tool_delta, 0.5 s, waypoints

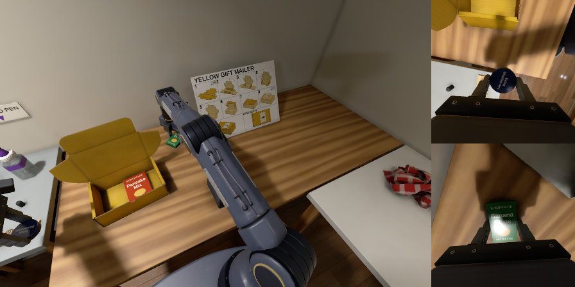R -185 617 613, 1 100 0, 88 0 -48, 57. L -497 503 161, 12 99 7, 52 0 -85, 56. Base. Camera 634, 0 73 68, 100 0 0

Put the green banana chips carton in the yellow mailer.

R486526440506487496495 L500500500500500500496 B500500500
